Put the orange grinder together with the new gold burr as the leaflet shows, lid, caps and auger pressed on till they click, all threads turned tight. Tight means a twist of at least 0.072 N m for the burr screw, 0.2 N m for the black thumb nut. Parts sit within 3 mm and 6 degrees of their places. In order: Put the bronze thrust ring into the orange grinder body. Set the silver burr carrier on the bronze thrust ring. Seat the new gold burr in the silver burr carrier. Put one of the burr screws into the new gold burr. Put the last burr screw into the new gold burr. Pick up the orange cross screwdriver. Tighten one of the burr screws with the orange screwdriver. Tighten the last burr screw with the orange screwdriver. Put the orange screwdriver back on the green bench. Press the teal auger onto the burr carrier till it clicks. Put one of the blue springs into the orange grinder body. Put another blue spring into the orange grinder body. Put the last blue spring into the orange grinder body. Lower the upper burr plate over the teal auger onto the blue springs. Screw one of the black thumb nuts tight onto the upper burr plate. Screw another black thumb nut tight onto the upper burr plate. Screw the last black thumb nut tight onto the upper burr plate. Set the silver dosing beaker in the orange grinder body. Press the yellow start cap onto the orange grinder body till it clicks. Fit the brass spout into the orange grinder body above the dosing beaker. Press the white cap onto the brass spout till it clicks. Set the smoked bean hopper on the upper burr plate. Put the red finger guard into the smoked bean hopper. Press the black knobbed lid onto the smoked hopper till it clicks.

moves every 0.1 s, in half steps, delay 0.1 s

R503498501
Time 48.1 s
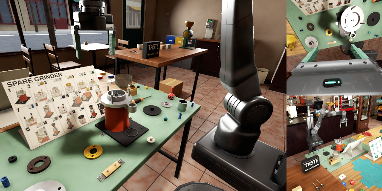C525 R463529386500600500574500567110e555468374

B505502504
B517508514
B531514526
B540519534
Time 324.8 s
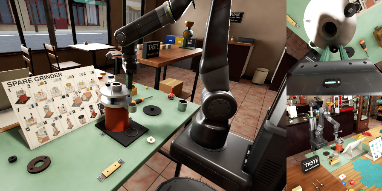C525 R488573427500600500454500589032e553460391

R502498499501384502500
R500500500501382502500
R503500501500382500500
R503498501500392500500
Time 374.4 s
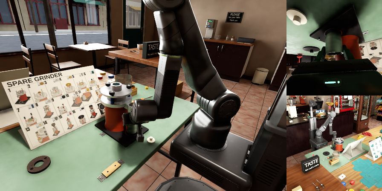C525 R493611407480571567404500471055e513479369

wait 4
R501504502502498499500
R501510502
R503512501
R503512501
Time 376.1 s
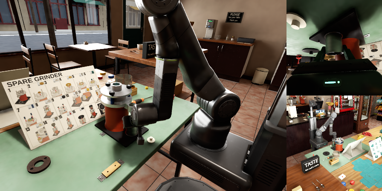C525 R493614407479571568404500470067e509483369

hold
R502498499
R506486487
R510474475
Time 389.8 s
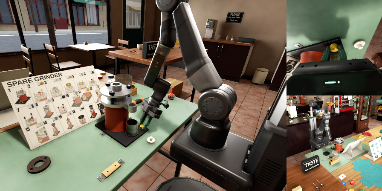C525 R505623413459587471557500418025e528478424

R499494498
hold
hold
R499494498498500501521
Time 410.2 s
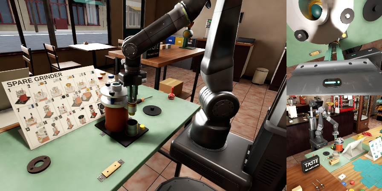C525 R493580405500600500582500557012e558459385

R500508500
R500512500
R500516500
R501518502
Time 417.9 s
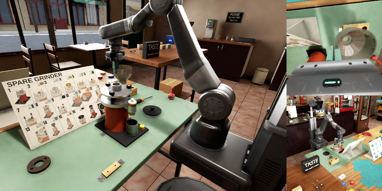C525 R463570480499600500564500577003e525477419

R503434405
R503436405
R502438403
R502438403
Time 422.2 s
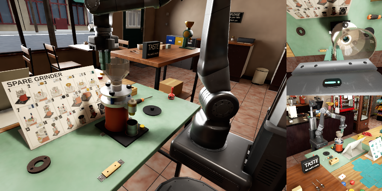C525 R464547411500600500564500577022e549461387

hold
hold
R502488499
R502470499
R503458501
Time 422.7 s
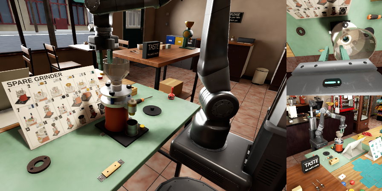C525 R464546411500600500564500577035e549461387

R503450501
R516450515
R538452539
R560466563
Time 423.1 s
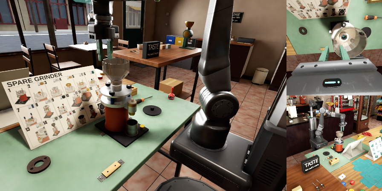C525 R465536412500600500564500577035e553460387

R576490578
R581512585
R581524585
R580530583
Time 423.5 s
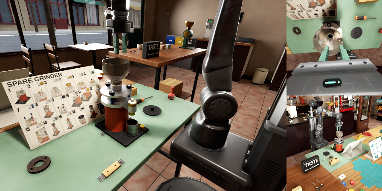C525 R480533428499600500564501577035e562459388

R580534581
R580540581
R578542582
R577544580
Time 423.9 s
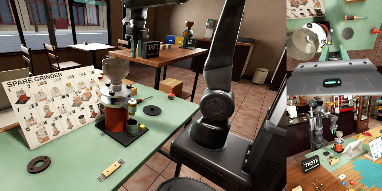C525 R498541446499600499564501577035e567458390

R577546580
R577548580
R574550579
R574552579
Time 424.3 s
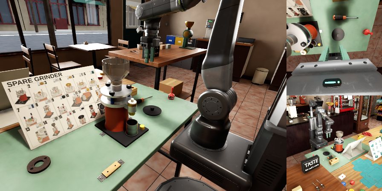C525 R514551464499600499564501577035e566459395

R574554579
R574556577
R573558575
R573558575
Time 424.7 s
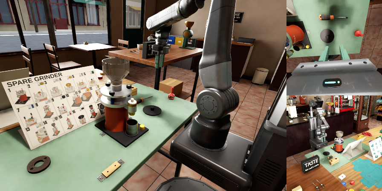C525 R531562481499600499564501577035e562461406

R571560576
R570564574
R567568571
R564570568
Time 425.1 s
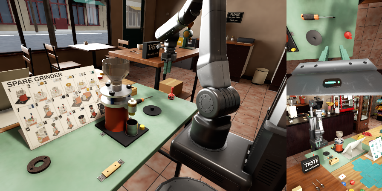C525 R546576498499600499564501577035e561466422

R559572561
R548566548
R528556530
R514538514
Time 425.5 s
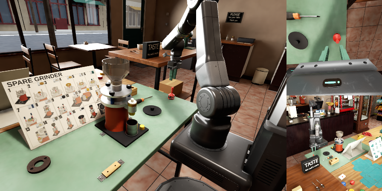C525 R559591511499600499564501577035e562474439

hold
R501502497
hold
hold
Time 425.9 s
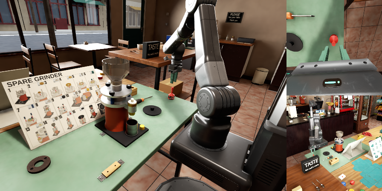C525 R561596513500600500564500577035e562476443

hold
hold
R499498496
hold
R499498496
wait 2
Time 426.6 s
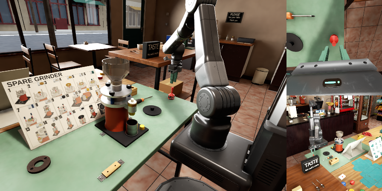C525 R561596513500600500564500577035e562476443

R500518496
R502540493
R502548493
R500546496
R501540497
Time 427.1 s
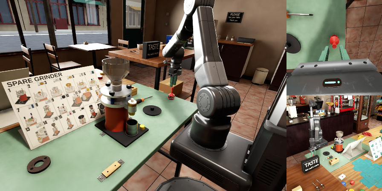C525 R561603512500600500564500577035e561479447

R501530497502502499500
R501516497
R499504496500500500500
hold
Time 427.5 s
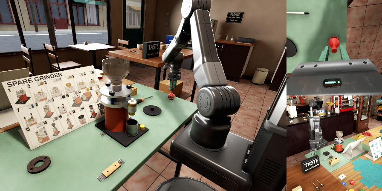C525 R561610512500600500565500576035e560482450

hold
R501498497500500500465
hold
hold
R499498498
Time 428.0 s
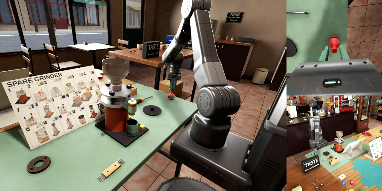C525 R561610512500600500564500576029e560482451

hold
hold
R499494498
R499476498
R497456493
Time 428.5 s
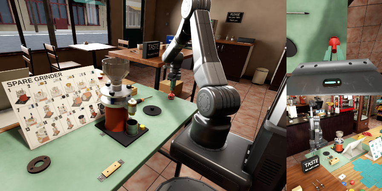C525 R561610512500600500564500576014e560482450

R483434478
R468418465
R454410451
R447410443
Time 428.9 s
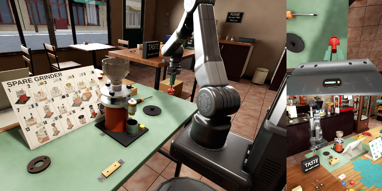C525 R556594507500600500564500576014e560472435

R443412438
R440416437
R439418433
R437418434
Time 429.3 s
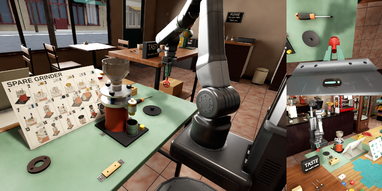C525 R545578495500600500564499576014e560465421

R437420434
R436422432
R434424431
R432424432
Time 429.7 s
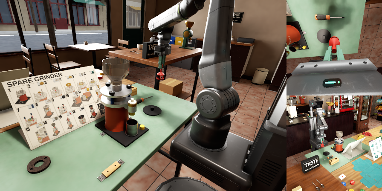C525 R531560481500600500565499576014e563460404

R432426432
R434428431
R433430429
R431430430
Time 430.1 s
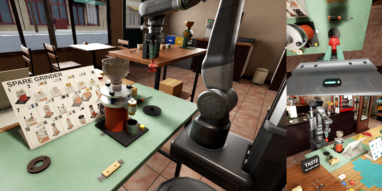C525 R516544466500600500564499576014e567458393

R428432429
R428434429
R428436427
R425440426
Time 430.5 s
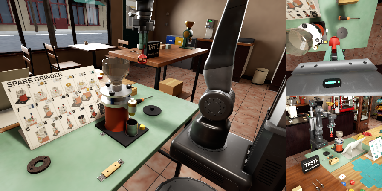C525 R501529450500600501564499576014e569458389

R424444424
R422452423
R421468421
R425490426
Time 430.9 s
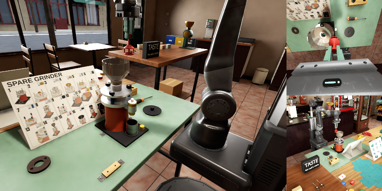C525 R484516433500600501564499576014e565458388

R449520451
R476546477
R493556494
R499554498
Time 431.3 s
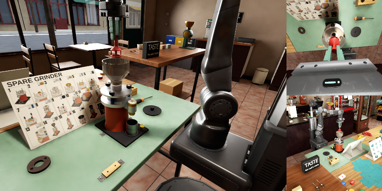C525 R473520422500600500564500576014e559459388

R500552500
R502552499
R502552499
R502550499
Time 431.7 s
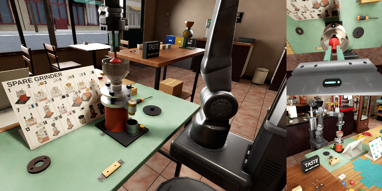C525 R473532422500600500564500576014e558459388

R501546502
R503538501
R502522499
R502506499
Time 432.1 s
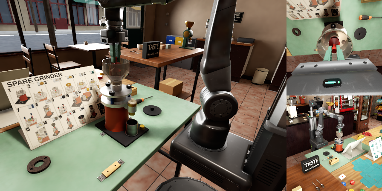C525 R473542422500600500564500576014e556460388

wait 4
R503498501
hold
hold
R503500501
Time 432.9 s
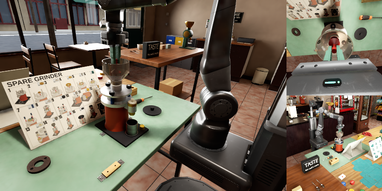C525 R473543422500600500564500576014e556460389

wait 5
R502504499
R502508499
R502512499
R502512499
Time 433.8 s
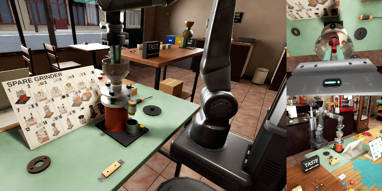C525 R473544422500600500564500576014e555460389

R502514499
R502516499
R500516500
R500510500
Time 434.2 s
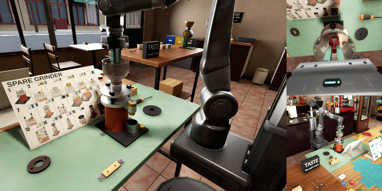C525 R473548422500600500564500576014e554460389

R503504501
hold
hold
hold
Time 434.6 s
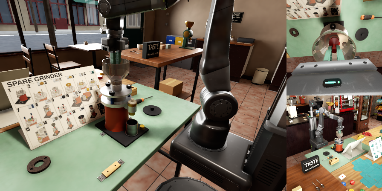C525 R473549422500600500564500576014e554460389

R502500499500500500526
hold
hold
hold
hold
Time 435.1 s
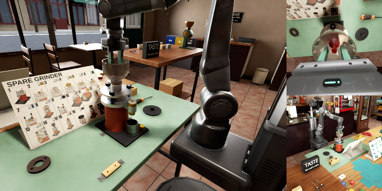C525 R473549422500600500564500576040e554460389

hold
R502488499
R502472499
R502458499
R501452502
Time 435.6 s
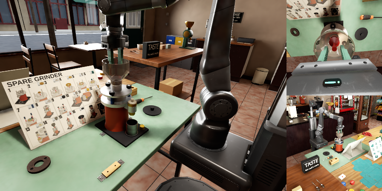C525 R473545422500600500564500576040e555460389

R504444505
R511434507
R533442524
R562466551
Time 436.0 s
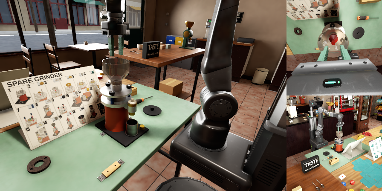C525 R475532423500600500564500577040e558459388

R578502567
R583538567
R578564565
R572578561
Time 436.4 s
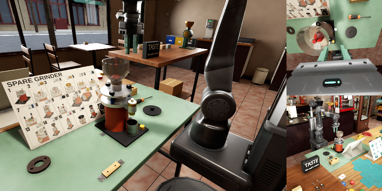C525 R491536437500600499564501576040e567458388

R568586556
R565590553
R559596550
R554600546
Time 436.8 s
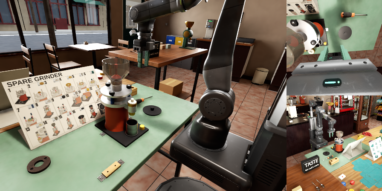C525 R506554450500600499564501576040e567458390

R550606541
R546608536
R540610532
R534614528
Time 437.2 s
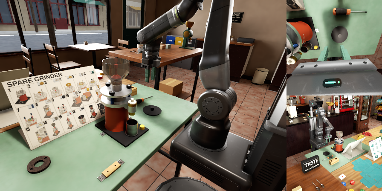C525 R516578458500600499565501576040e559460399

R528616524
R522612518
R514596510
R510574503
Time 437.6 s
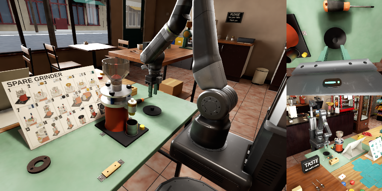C525 R521602463500600499564500576040e546466415

R504544499
R501516497
R501502497
hold
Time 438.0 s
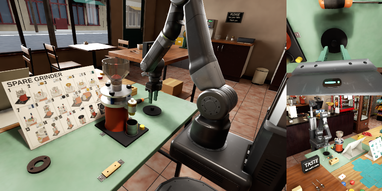C525 R522611463500600500564500576040e540471422

hold
hold
hold
R499498498
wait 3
R502520499500500500506
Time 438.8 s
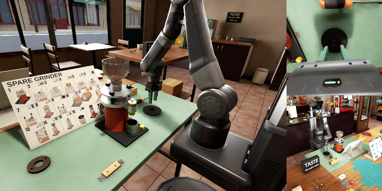C525 R522611463500600500564500576040e540471422

R501542497
R499550498
R500546500
R502540499
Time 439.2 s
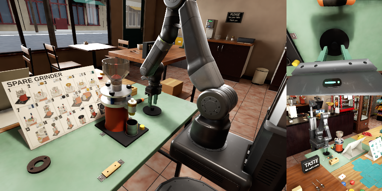C525 R522618463500600500564500576046e535475427

R501532497
R501516497
hold
hold
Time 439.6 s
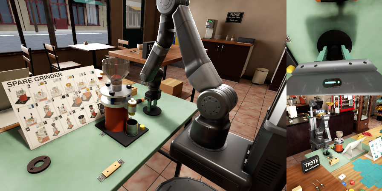C525 R522625463500600500564500576046e530480431

R500500500502500499460
R500500500502500499460
R501498497501500502460
hold
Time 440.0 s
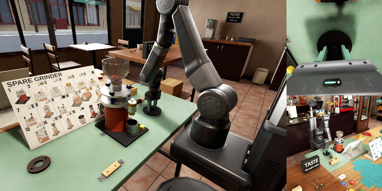C525 R522625463501600500564499576046e530480431

hold
R502500499500498500471
R502496499
R502480499
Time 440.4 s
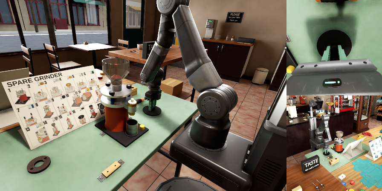C525 R522625463500600500564500577024e531480431

R499460498
R499432498
R499410498
R499396496
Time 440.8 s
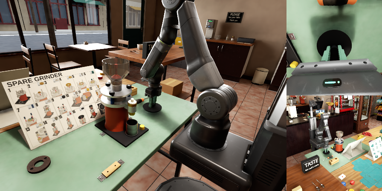C525 R522616463500600501564500577024e536474425

R495388493
R493386492
R490386491
R485386489
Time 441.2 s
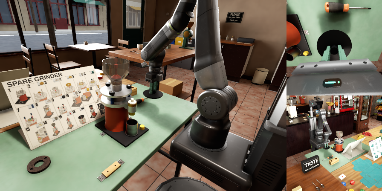C525 R521592462500600501564500577024e551464409

R481386484
R478388481
R474392478
R469394475
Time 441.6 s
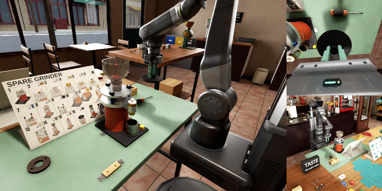C525 R517567459500600501564500577024e564459396

R463396471
R457400465
R450406459
R443414451
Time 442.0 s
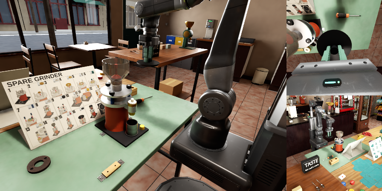C525 R509544452500600501564499577024e571458389

R435424445
R426440438
R420456434
R416478429
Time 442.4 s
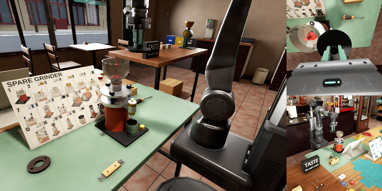C525 R495527440500600501564499577024e570458387

R414500430
R426526438
R441546452
R467550474
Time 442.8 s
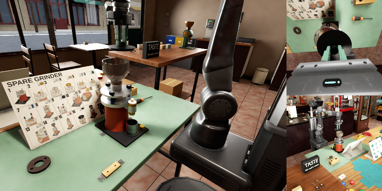C525 R477526426500600501564499577024e561459388

R488544492
R502526499
hold
hold
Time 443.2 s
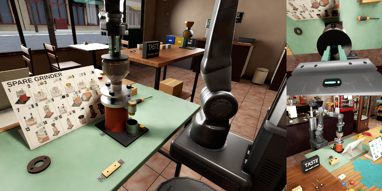C525 R473535422500600500564500577024e558459388

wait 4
R501500502
hold
hold
hold
